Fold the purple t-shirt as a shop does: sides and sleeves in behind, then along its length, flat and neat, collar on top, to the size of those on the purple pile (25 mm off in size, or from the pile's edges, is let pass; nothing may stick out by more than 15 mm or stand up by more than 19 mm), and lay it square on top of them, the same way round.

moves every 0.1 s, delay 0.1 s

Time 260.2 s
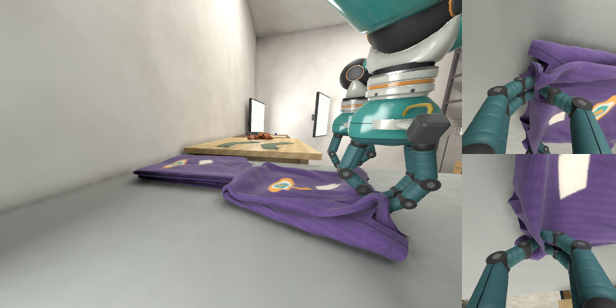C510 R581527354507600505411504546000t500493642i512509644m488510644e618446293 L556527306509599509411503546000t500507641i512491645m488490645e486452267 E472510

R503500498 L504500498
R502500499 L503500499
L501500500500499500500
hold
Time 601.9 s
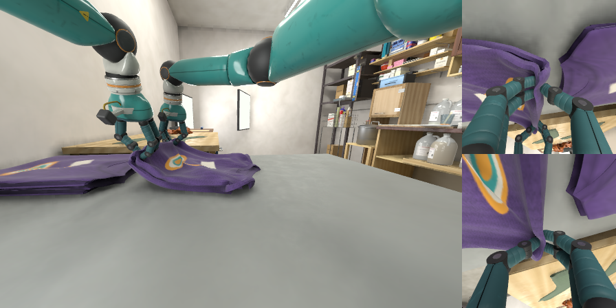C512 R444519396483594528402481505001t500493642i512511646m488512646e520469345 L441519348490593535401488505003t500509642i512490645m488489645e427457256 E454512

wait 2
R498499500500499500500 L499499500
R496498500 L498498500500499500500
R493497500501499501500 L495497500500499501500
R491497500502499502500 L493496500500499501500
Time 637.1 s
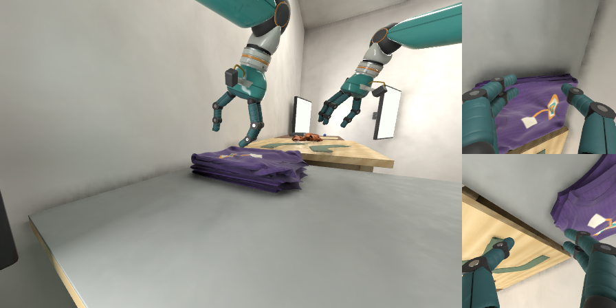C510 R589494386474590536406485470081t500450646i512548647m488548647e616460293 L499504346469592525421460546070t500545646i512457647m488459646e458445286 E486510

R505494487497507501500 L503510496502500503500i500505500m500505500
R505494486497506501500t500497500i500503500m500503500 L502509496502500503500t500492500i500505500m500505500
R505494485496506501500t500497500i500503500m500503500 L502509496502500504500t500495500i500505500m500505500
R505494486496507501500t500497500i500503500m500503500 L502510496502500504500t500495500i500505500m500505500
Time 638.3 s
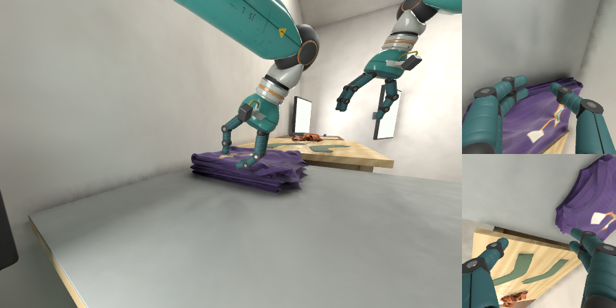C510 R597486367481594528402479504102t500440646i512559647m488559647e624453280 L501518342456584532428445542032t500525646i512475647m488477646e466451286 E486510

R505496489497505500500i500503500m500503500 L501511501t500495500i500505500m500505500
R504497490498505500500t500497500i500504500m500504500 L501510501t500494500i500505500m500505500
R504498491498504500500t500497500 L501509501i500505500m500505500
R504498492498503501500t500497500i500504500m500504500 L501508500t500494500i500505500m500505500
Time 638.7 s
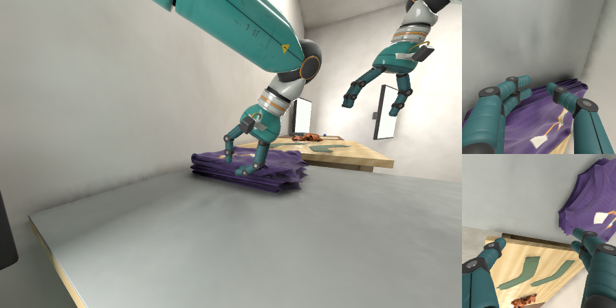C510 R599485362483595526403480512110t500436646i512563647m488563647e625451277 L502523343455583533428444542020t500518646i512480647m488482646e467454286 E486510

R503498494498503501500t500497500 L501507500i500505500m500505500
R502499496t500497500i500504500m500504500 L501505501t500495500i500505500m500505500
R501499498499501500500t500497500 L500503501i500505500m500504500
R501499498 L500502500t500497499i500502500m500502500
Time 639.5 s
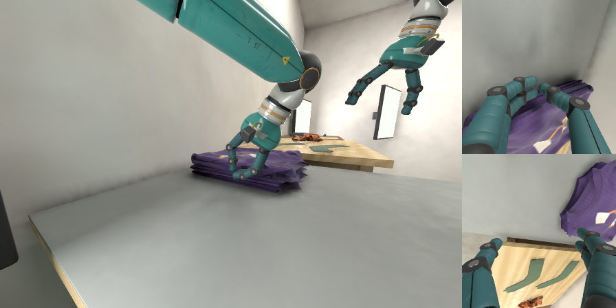C510 R600484359483596524404479516121t500430646i512568647m488568647e626450276 L502526343454583533428444542000t500508645i512490646m488491646e468456286 E486510

hold
L501500500t500501500
L502500499
L503500499
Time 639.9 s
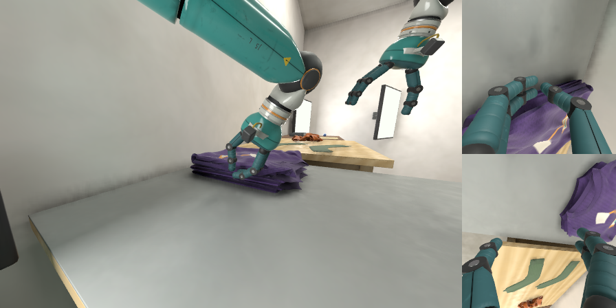C510 R600484359483596524404479516121t500430646i512568647m488568647e626450276 L502526343454583533429444542004t500511645i512490646m488491646e469456286 E486510

L503500498
L505500498
L506500498
L507499498
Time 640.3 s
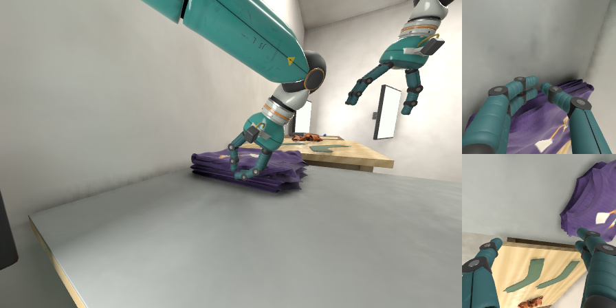C510 R600484359483596524404479516121t500430646i512568647m488568647e626450276 L504526342454583533428444542004t500511645i512490646m488491646e470456286 E486510

L507499498
L506500498
L505500499
L505500499
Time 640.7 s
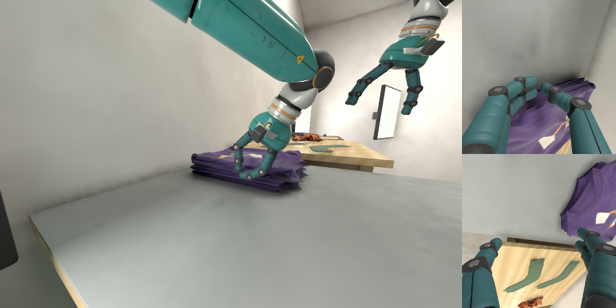C510 R600484359483596524404479516121t500430646i512568647m488568647e626450276 L507526341454583533429444542004t500511645i512490646m488491646e472457285 E486510

L505500500501500499500
L504500501
L504500502
L504500503501501500500
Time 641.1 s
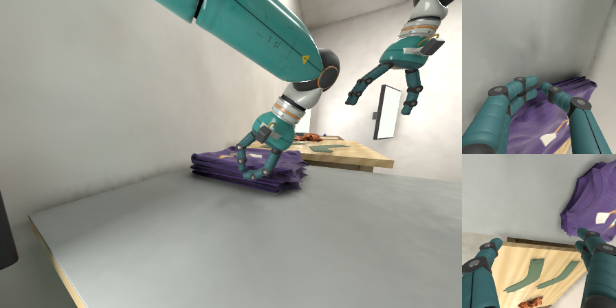C510 R600484359483596524404479516121t500430646i512568647m488568647e626450276 L509526341455583534428444541004t500511645i512490646m488491646e474457284 E486510

L504500505
L503500506501500499500
L503501506501500499500
L502500506
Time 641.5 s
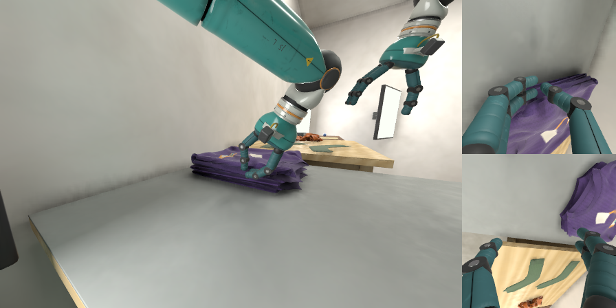C510 R600484359483596524404479516121t500430646i512568647m488568647e626450276 L510526343456583535428444541004t500511645i512490646m488490646e476459283 E486510

L502500505
L501500503
L501501502
hold
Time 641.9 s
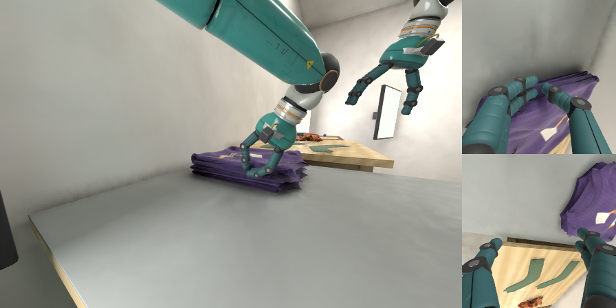C510 R600484359483596524404479516121t500430646i512568647m488568647e626450276 L511526345456583535428444541004t500511645i512490646m488490646e477460283 E486510

hold
hold
L499500499
L499500498
L498499496
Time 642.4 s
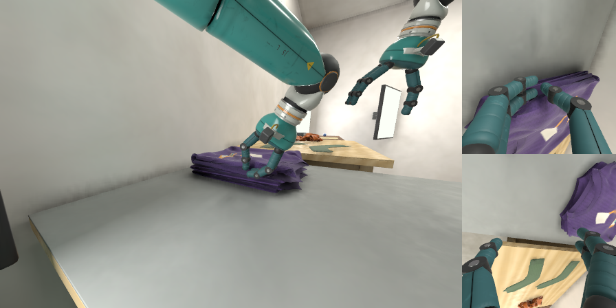C510 R600484359483596524404479516121t500430646i512568647m488568647e626450276 L511526345456583535428444541004t500511645i512490646m488490646e477460283 E486510

L497499494
L495498492
L494498492499500500500
L495496493
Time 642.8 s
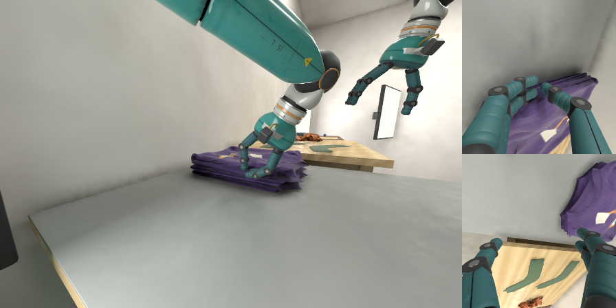C510 R600484359483596524404479516121t500430646i512568647m488568647e626450276 L509525342456582536428444541004t500511645i512490646m488490646e473457284 E486510

L495493494498500499500
L496488495497499498500
L495485497497499498500t500503500i500497500m500496500
L496483498498500498500
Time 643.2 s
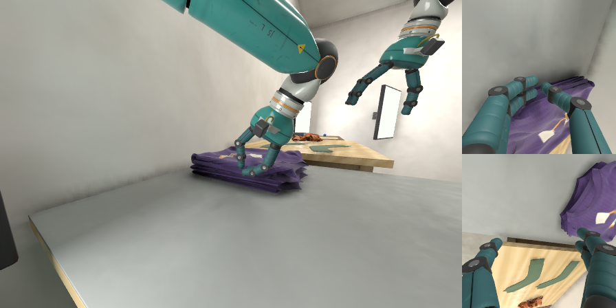C510 R600484359483596524404479516121t500430646i512568647m488568647e626450276 L507521340457584533427447542004t500511645i512490646m488490646e469453285 E486510

L496481499498500498500t500504500i500496500m500496500
L495482500497500497500t500504500i500496500m500496500e491486499
L495484501497500496500t500504500i500495500m500496500
L494485501497500496500t500505500i500495500m500495500
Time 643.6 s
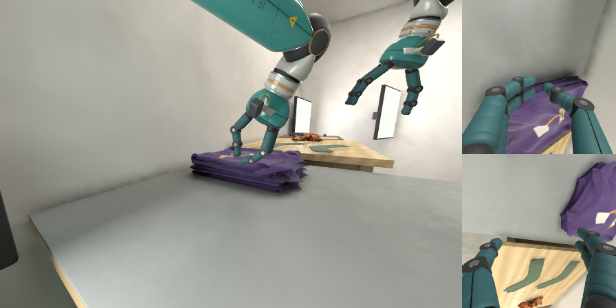C510 R600484359483596524404479516121t500430646i512568647m488568647e626450276 L506514340461587530425451544013t500516645i512486646m488486646e465447285 E486510

L494487501496500496500i500496500m500496500
L494486502496500496500t500505500i500495500m500495500
L494486502497500496500t500504500i500496500m500496500
L493486503497500495500t500505500i500495500m500495500
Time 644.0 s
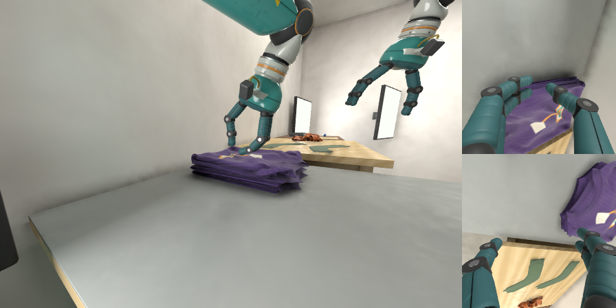C510 R600485359483596524404479516121t500430646i512568647m488568647e626450276 L503508340467591526422458546023t500521645i512480646m488480646e460444285 E486510

R500500500 L493487503497500495500t500504500i500496500m500496500
L493487504497500496500t500505500i500494500m500494500
L493487504497500496500i500496500
L493487505497500496500t500505500i500494500m500494500
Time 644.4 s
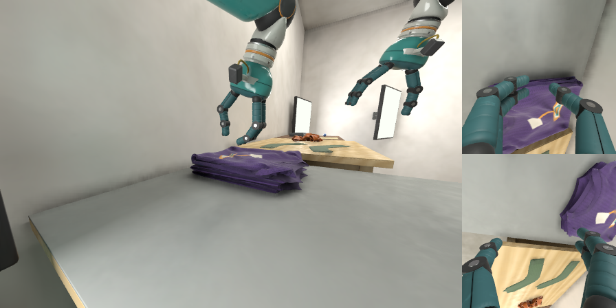C510 R600485359483596524404479516121t500430646i512568647m488568647e626450276 L500502341473594522419465548034t500526645i512475646m488475646e455442285 E486510

L493487505497500495500t500504500i500496500m500496500
L493488505497500496500t500506500i500494500m500495500
L493490505497500496500t500504500i500496500
L494491505497500497500t500506500i500494500m500494500
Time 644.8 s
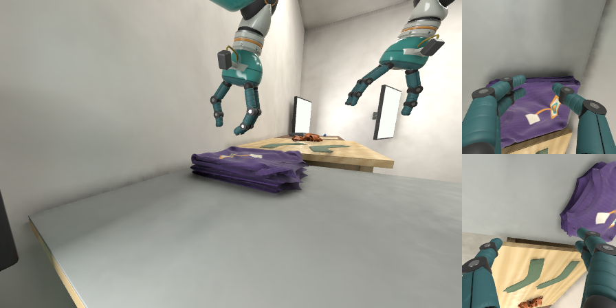C510 R600485359483596524404479516121t500430646i512568647m488568647e626450276 L498498343478596518418472550044t500531645i512470646m488470647e453441285 E486510

L494493505498500497500t500504500i500496500m500496500
L496494504499500498500t500506500i500494500m500494500
L497496504499500498500t500504500i500496500
L498497503t500506500i500494500m500494500
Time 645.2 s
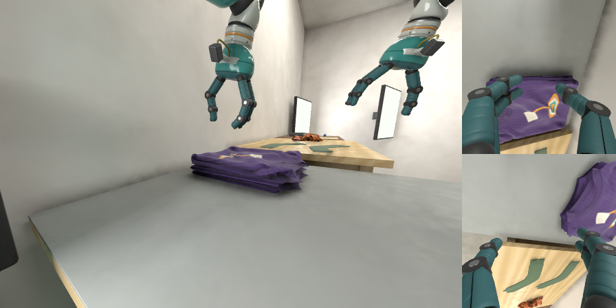C510 R600485359483596524404479516121t500430646i512568647m488568647e626450276 L496494345483597515417478550056t500537645i512464646m488464647e451441286 E486510

L499498502499500499500t500504500
hold
L500500500
hold
